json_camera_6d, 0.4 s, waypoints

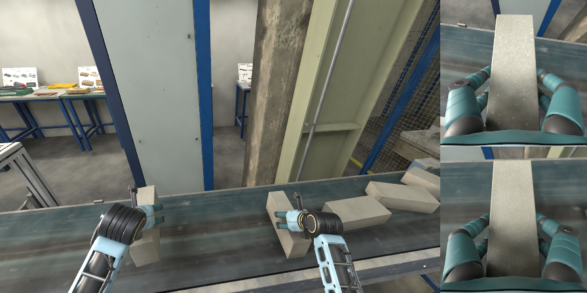R 255 271 691, -8 29 95, 99 -7 10, 58, tips 18 -38 131, 19 37 131, -19 37 131, -19 -38 131. L -239 223 576, -19 30 93, 96 -16 25, 58, tips 18 37 131, 19 -37 131, -19 -37 131, -19 37 131. Base. Head 0 31. Camera 1002, 0 -85 -53
{"right": {"position": [0.255, 0.271, 0.691], "rotation": [-0.093, -0.955, 0.283, 0.992, -0.065, 0.104], "gripper": 0.058, "thumb": [0.018, -0.038, 0.131], "index": [0.019, 0.037, 0.131], "middle": [-0.019, 0.037, 0.131], "ring": [-0.019, -0.038, 0.131]}, "left": {"position": [-0.239, 0.223, 0.576], "rotation": [-0.221, -0.940, 0.259, 0.956, -0.157, 0.247], "gripper": 0.058, "thumb": [0.018, 0.037, 0.131], "index": [0.019, -0.037, 0.131], "middle": [-0.019, -0.037, 0.131], "ring": [-0.019, 0.037, 0.131]}, "base": [0.000, 0.000, 0.000], "head": [-0.001, 0.549]}

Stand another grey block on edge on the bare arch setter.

{"right": {"position": [0.256, 0.211, 0.644], "rotation": [-0.091, -0.958, 0.271, 0.992, -0.064, 0.106], "gripper": 0.043, "thumb": [0.019, -0.012, 0.125], "index": [0.019, -0.004, 0.117], "middle": [-0.019, -0.004, 0.117], "ring": [-0.019, 0.002, 0.118]}, "left": {"position": [-0.237, 0.218, 0.566], "rotation": [-0.215, -0.943, 0.252, 0.958, -0.154, 0.241], "gripper": 0.044, "thumb": [0.019, 0.012, 0.125], "index": [0.019, 0.004, 0.118], "middle": [-0.019, 0.003, 0.118], "ring": [-0.019, -0.002, 0.118]}, "base": [0.000, 0.000, 0.001], "head": [-0.002, 0.549]}
